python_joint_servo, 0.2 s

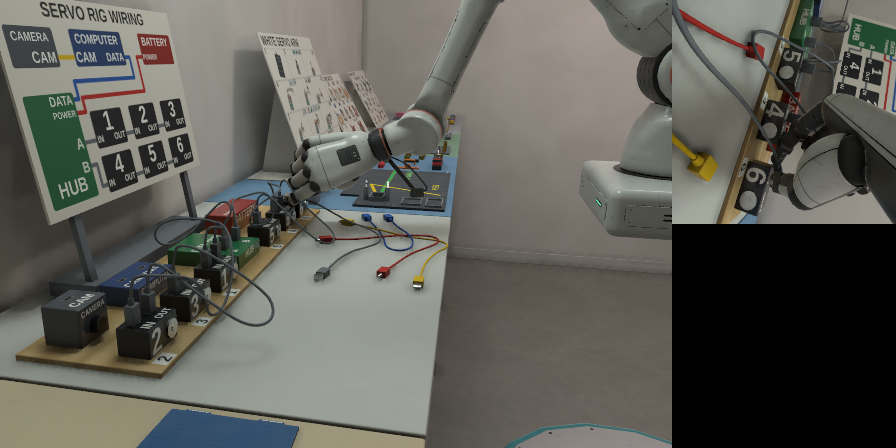R joints -2 38 119 8 -51 -55, 752 9 61, 71 -49 -50, 56 83 0, 0, tips 21 54 176, 32 84 177, 8 53 98, -14 52 85, -30 52 79. Torso joints 584. Base. Camera 407 1161 344, 22 -94 -28, -97 -23 1
arm.servo_j([-0.040, 0.668, 2.082, 0.132, -0.894, -0.955])
arm.gripper.move(0.000)
arm.move_thumb(0.021, 0.054, 0.176)
arm.move_index(0.032, 0.084, 0.177)
arm.move_middle(0.008, 0.053, 0.098)
arm.move_ring(-0.014, 0.052, 0.085)
arm.move_little(-0.030, 0.052, 0.079)
torso.move(0.584)
base.move(0.000, 0.000, 0.000)

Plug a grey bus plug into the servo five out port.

arm.servo_j([-0.039, 0.671, 2.079, 0.129, -0.894, -0.954])
arm.move_thumb(0.029, 0.069, 0.171)
arm.move_index(0.030, 0.071, 0.173)
arm.move_ring(-0.014, 0.051, 0.086)
arm.move_little(-0.029, 0.052, 0.079)
